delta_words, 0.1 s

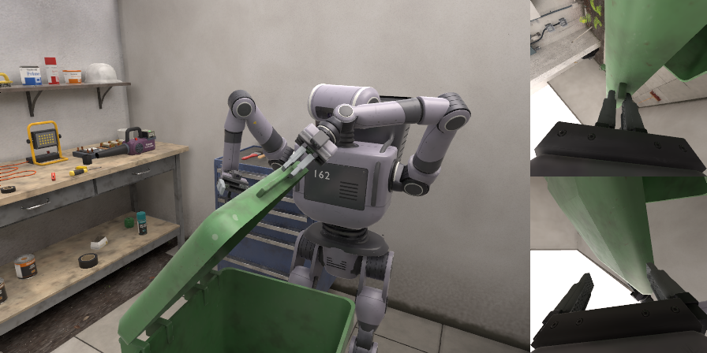R -90 422 1137, 21 5 -98, 91 36 21, 94. L 64 248 843, -69 54 -48, 71 63 -32, 15. Camera 1522, 0 30 95, 100 -1 0

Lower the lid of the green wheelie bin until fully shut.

R away 1 tipaway 0 L right 36 down 35 near 17 tipaway 4 cw 1 tipleft 5 close 1
